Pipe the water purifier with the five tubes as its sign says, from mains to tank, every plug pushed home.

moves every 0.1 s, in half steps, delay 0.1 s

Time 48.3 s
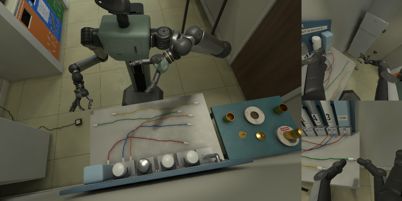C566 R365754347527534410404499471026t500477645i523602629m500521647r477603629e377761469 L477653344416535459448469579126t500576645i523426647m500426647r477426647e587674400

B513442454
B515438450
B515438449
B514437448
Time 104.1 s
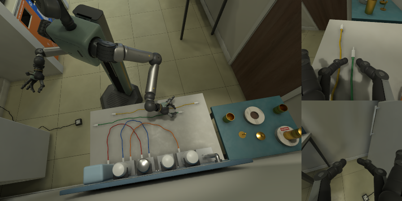C566 R260755385492534406400500509026t500477645i523602629m500521647r477603629e319761493 L535776347577563510513500401021t500520644i523399630m500482646r477397629e497725428

L520544502t500500501i500499499m500499501r500501500e491516486
L510536503t500502501i500499499r500498499e494514487
L503528501t500502502i500497498m500495503e494512489
L501522504t500497501m500503501e495510498
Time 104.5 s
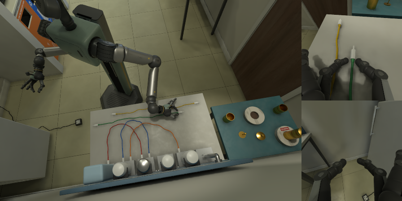C566 R260755385492534406400500509026t500477645i523602629m500521647r477603629e319761493 L539784346577563511513501401017t500518644i523399630m500483646r477396628e496728425

Lm500505500e495506504
Lt500497501m500506500
Lt500496501m500506500
Lm500506500
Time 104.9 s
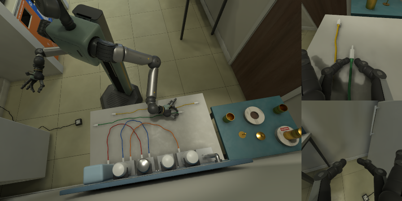C566 R260755385492534406400500509026t500477645i523602629m500521647r477603629e319761493 L539784346577563510512500401010t500515645i523397629m500488647r477395627e496728424

Lt500495500m500506499
Lt500494500m500503500
Lt500495498i500501501m500508497r500503503
Lt500486494i500503503m500520490r500506505
